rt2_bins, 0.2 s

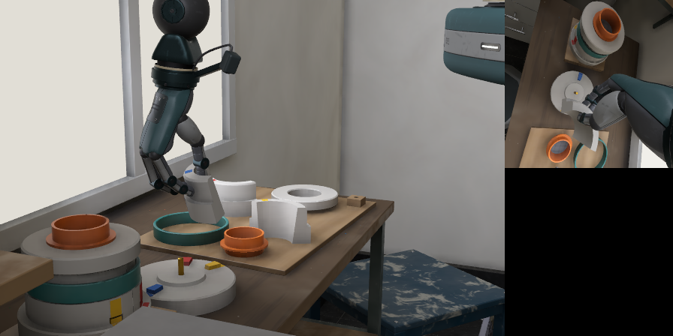R 474 -138 163, -43 -33 -84, 76 38 -53, 13, tips 16 33 124, 21 61 125, 4 60 124. Base. Camera 471 835 404, -8 -97 -22, -100 8 0

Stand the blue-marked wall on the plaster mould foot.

0 135 154 128 123 129 189 255 128 128 128 128 128 128 128 128 128 128 128 128
